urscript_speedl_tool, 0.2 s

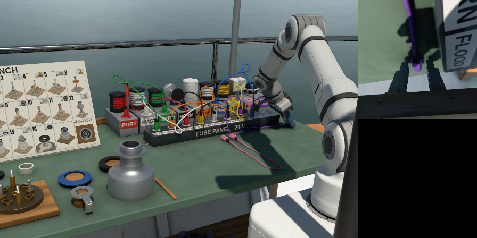R 452 559 1566, 55 82 17, -29 0 96, 28. Camera 1429, 1 34 94, 100 -3 0

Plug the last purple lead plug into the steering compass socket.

speedl(in_tool([0.007, 0.000, 0.011, 0.00, 0.00, 0.00]), a=5)
rq_move(189)
